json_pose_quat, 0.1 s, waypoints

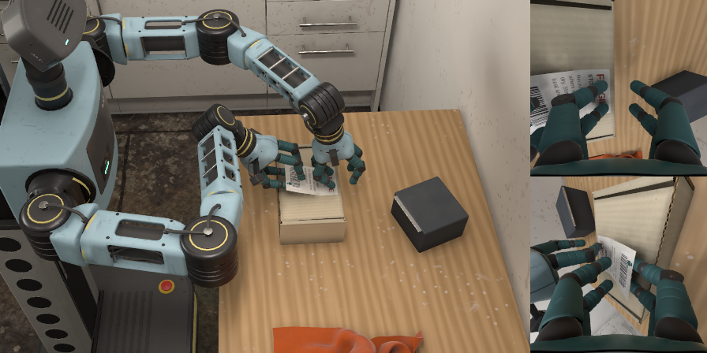R 495 5 909, 71 1 -71, -71 -6 -71, 20, tips 19 -17 131, 19 20 131, -19 19 131, -19 -16 131. L 597 5 898, 24 0 -97, 97 2 24, 29, tips 19 23 132, 19 -22 131, -19 -22 131, -19 23 131. Base. Camera 421 -910 2039, 1 63 -78, 100 -3 -1
{"right": {"position": [0.495, 0.005, 0.909], "rotation": [0.267, -0.673, 0.633, -0.274], "gripper": 0.020, "thumb": [0.019, -0.017, 0.131], "index": [0.019, 0.020, 0.131], "middle": [-0.019, 0.019, 0.131], "ring": [-0.019, -0.016, 0.131]}, "left": {"position": [0.597, 0.005, 0.898], "rotation": [0.086, 0.696, 0.708, 0.083], "gripper": 0.029, "thumb": [0.019, 0.023, 0.132], "index": [0.019, -0.022, 0.131], "middle": [-0.019, -0.022, 0.131], "ring": [-0.019, 0.023, 0.131]}, "base": [0.000, 0.000, 0.000]}

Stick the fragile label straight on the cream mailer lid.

{"right": {"position": [0.495, 0.004, 0.909], "rotation": [0.266, -0.674, 0.633, -0.274], "gripper": 0.076, "thumb": [0.019, -0.038, 0.131], "index": [0.019, 0.056, 0.127], "middle": [-0.019, 0.039, 0.131], "ring": [-0.019, -0.038, 0.131]}, "left": {"position": [0.599, 0.005, 0.894], "rotation": [0.086, 0.695, 0.709, 0.086], "gripper": 0.033, "index": [0.019, -0.026, 0.132], "middle": [-0.019, -0.025, 0.132], "ring": [-0.019, 0.024, 0.131]}}
